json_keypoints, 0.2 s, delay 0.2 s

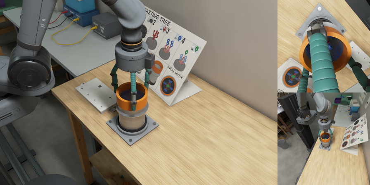R 410 -253 1002, 0 0 -100, -100 9 0, 109. Base. Camera 6 -742 1575, 50 56 -66, 75 -66 1
{"arm": {"points": [411.0, -253.1, 1122.1, 474.4, -259.0, 1001.8, 346.4, -247.0, 1002.4]}, "base": [0.0, 0.0, 0.000]}

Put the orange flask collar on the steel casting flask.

{"arm": {"points": [410.7, -253.2, 1124.2, 484.0, -260.0, 1003.9, 336.6, -246.3, 1004.4]}}
